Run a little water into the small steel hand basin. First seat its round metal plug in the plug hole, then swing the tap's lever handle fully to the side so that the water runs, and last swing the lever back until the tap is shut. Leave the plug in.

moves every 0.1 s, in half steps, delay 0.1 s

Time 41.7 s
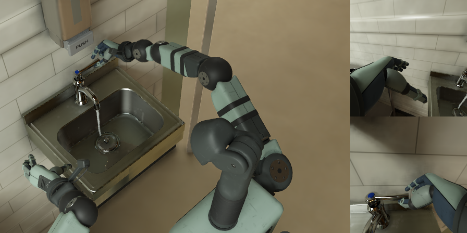C553 R454802530431570480468495595014t512520605i513557605m506536562r492534556e543746470 L437775415502561579598513488081t513510603i518411604m503411605r489410602e443742313

hold
Rt508519495
hold
Rt509520495
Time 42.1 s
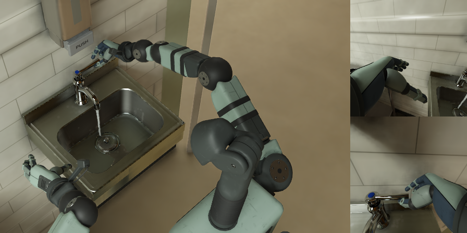C553 R454802530431570480468495595014t512520605i513557605m506536562r492534556e543746470 L437775415502561579598513488081t513510603i518411604m503411605r489410602e443742313

hold
Rt509520494
hold
Rt508520494
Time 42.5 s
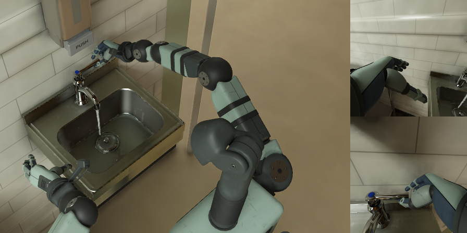C553 R454802530431570480468495595013t512521605i513557605m506536562r492534556e543746470 L437775415502561579598513488081t513510603i518411604m503411605r489410602e443742313

hold
hold
Rt509520494
hold
